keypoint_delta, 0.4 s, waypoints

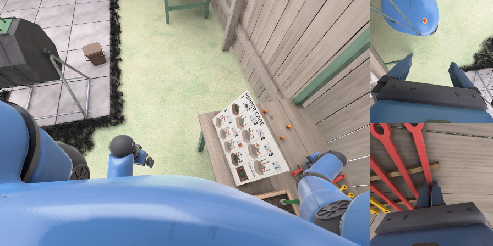R 699 916 194, 22 97 11, -45 0 89, 11. L -198 718 162, 0 100 0, -98 0 19, 94. Base. Camera 1618, 0 90 44, 100 0 0

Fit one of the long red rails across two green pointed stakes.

R489437512494500514502500493 L500500500 B500500500
